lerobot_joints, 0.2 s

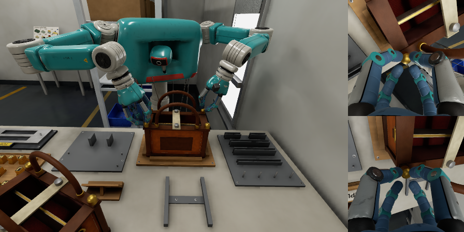R joints 61 62 -54 108 88 -74 31, 470 -209 1008, 14 33 -93, 89 38 27, 19, tips 0 -16 123, 16 0 123, 0 16 123, -16 0 123. L joints 85 36 -76 85 -73 72 -30, 465 37 1006, -14 -33 -93, -1 -94 34, 18, tips 0 16 123, 16 0 123, 0 -16 123, -16 0 123. Torso joints 492. Base. Camera 928 -299 1306, -78 34 -53, 39 92 3
{"right_j1.pos": 61.4, "right_j2.pos": 62.3, "right_j3.pos": -53.9, "right_j4.pos": 108.5, "right_j5.pos": 88.4, "right_j6.pos": -74.3, "right_j7.pos": 31.1, "right_grip.pos": 15, "right_thumb_x.pos": 0.0, "right_thumb_y.pos": -16.2, "right_thumb_z.pos": 123.1, "right_index_x.pos": 15.9, "right_index_y.pos": 0.0, "right_index_z.pos": 122.8, "right_middle_x.pos": 0.0, "right_middle_y.pos": 15.7, "right_middle_z.pos": 122.9, "right_ring_x.pos": -16.3, "right_ring_y.pos": 0.0, "right_ring_z.pos": 123.2, "left_j1.pos": 84.6, "left_j2.pos": 36.5, "left_j3.pos": -75.8, "left_j4.pos": 85.1, "left_j5.pos": -73.4, "left_j6.pos": 71.9, "left_j7.pos": -29.8, "left_grip.pos": 14, "left_thumb_x.pos": 0.0, "left_thumb_y.pos": 15.9, "left_thumb_z.pos": 122.9, "left_index_x.pos": 15.7, "left_index_y.pos": 0.0, "left_index_z.pos": 123.0, "left_middle_x.pos": 0.0, "left_middle_y.pos": -15.7, "left_middle_z.pos": 123.0, "left_ring_x.pos": -16.1, "left_ring_y.pos": 0.0, "left_ring_z.pos": 123.0, "t1.pos": 492.5, "forward.pos": 0.0, "left.pos": 0.0, "turn_left.pos": 0.0}

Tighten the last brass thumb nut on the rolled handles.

{"right_j1.pos": 61.3, "right_j2.pos": 62.3, "right_j3.pos": -53.8, "right_j4.pos": 108.5, "right_j5.pos": 88.4, "right_j6.pos": -74.3, "right_j7.pos": 3.3, "right_grip.pos": 15, "right_thumb_x.pos": 0.0, "right_thumb_y.pos": -15.9, "right_thumb_z.pos": 123.3, "right_index_x.pos": 16.4, "right_index_y.pos": 0.0, "right_index_z.pos": 122.7, "right_middle_x.pos": 0.0, "right_middle_y.pos": 15.5, "right_middle_z.pos": 123.0, "right_ring_x.pos": -16.4, "right_ring_y.pos": 0.0, "right_ring_z.pos": 122.6, "left_j1.pos": 86.0, "left_j2.pos": 36.6, "left_j3.pos": -78.0, "left_j4.pos": 85.0, "left_j5.pos": -71.6, "left_j6.pos": 70.6, "left_j7.pos": -3.0, "left_grip.pos": 15, "left_thumb_x.pos": 0.0, "left_thumb_y.pos": 16.0, "left_thumb_z.pos": 122.9, "left_index_x.pos": 16.7, "left_index_y.pos": 0.0, "left_index_z.pos": 122.7, "left_middle_x.pos": 0.0, "left_middle_y.pos": -16.0, "left_middle_z.pos": 123.2, "left_ring_x.pos": -16.2, "left_ring_y.pos": 0.0, "left_ring_z.pos": 123.0, "t1.pos": 492.5, "forward.pos": -0.2, "left.pos": 0.0, "turn_left.pos": 0.0}
